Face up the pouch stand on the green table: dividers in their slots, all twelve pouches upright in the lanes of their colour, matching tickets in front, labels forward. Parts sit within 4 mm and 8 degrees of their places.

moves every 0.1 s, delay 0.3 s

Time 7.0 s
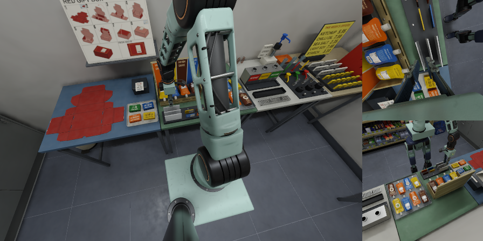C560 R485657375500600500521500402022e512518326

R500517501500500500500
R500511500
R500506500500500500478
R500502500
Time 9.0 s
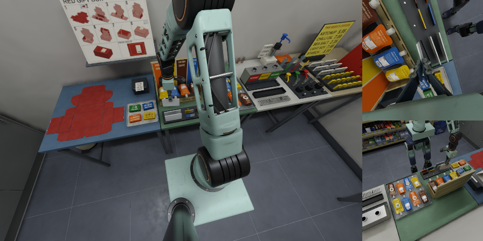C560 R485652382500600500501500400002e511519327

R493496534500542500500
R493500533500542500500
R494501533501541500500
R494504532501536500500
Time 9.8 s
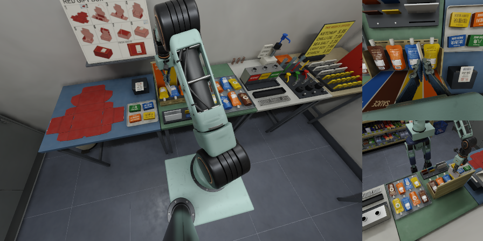C560 R479646412500600499407500462002e499536338

R500524504
R500517501
R500510500
R500504500
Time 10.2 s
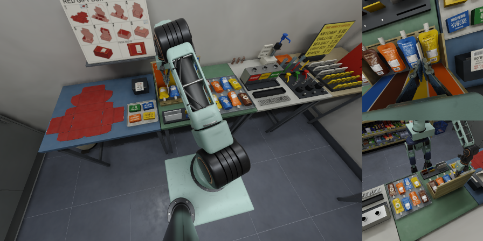C560 R477655420501600499402500479002e497547344

hold
R500500500
hold
hold
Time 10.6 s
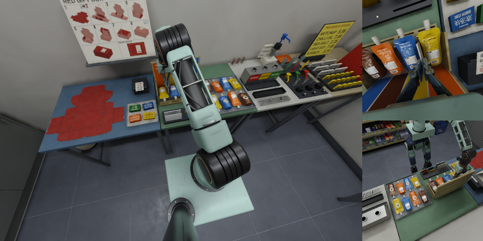C560 R477660420500600499402500479002e496550345

R500502500
R501504500
R501505500
R501505500
R500506500
R500506500
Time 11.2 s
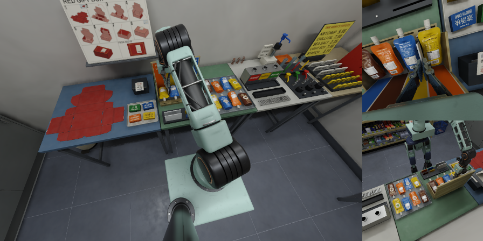C560 R477661421500600500402500479002e496551345

R500505500e496503500
R500505500
R500505500
R500505500
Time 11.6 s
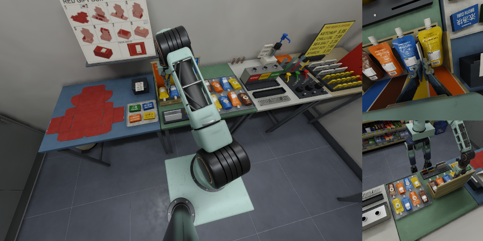C560 R478664420500600499402500479002e496552346

hold
hold
R500501500500500501510
hold
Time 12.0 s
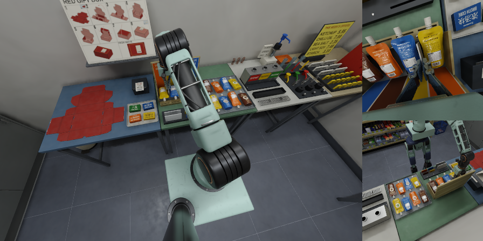C560 R477666421500600499402500479002e495554346

hold
hold
R500498500
R500492500
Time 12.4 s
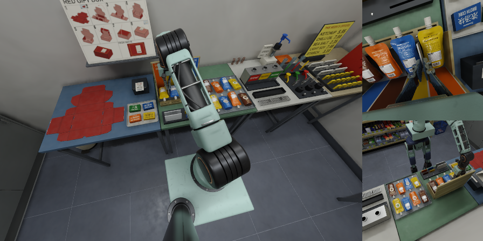C560 R477667421500600499402499479011e496554346

R500485498500499499500
R502481490500493500500
R504481480500484500500
R508488466500472500500
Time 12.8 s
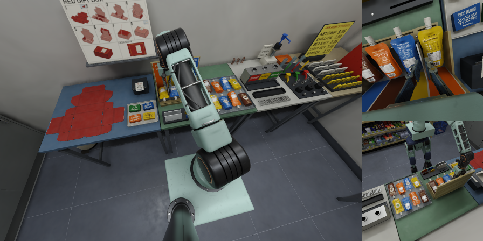C560 R477665420500600499402499479016e496553346

R509496453500462500500
R510499448500458500500
R510499447500456499504
R511500447499457499500
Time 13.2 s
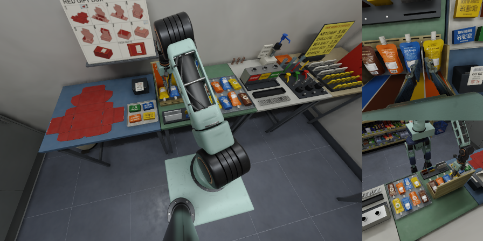C560 R479658411500600500411500455016e498540340

R511501447499458499500
R511501447499458500500
R510500450499460500500
R508500463499470499500
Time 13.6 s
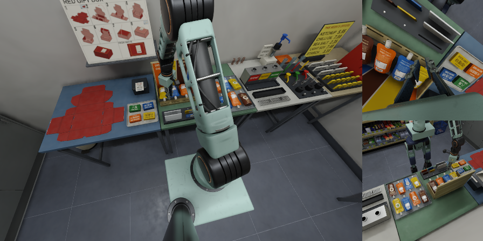C560 R484658389500600501456500410020e506525331

R504500478499482499500
R501501488498490500500
R501501495499496500500
hold
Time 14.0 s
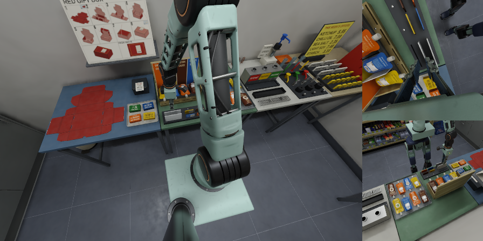C560 R488658368500600501512501401020e512516323

R500500499
R500500500499500500500
hold
R500500500
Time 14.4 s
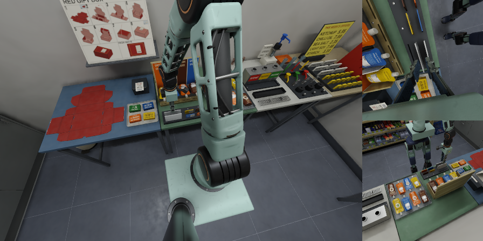C560 R488658365500600500521500402020e513515322

hold
hold
R500504502
R499508505
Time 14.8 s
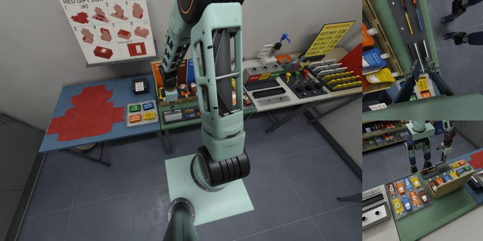C560 R488658364500600499521499402020e514515323

R499514507
R499519508
R499520505
R499516503
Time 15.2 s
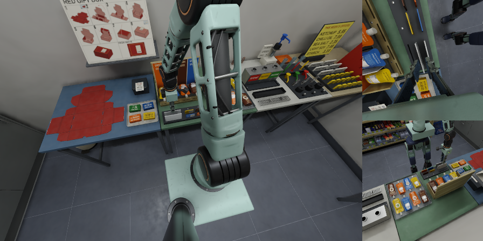C560 R488660365500600499521499402020e513516324

R500511501
R500506500500500500480
R500502500
hold
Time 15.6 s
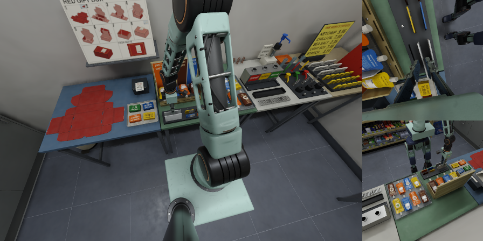C560 R488668368500600499521499402020e511522330

hold
hold
hold
hold
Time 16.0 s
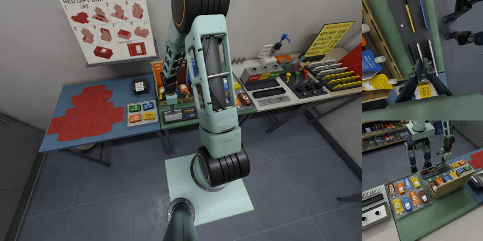C560 R488669368500600499521499402003e511523331

R500497500
R500493500
R500484500
R501475503500502500500
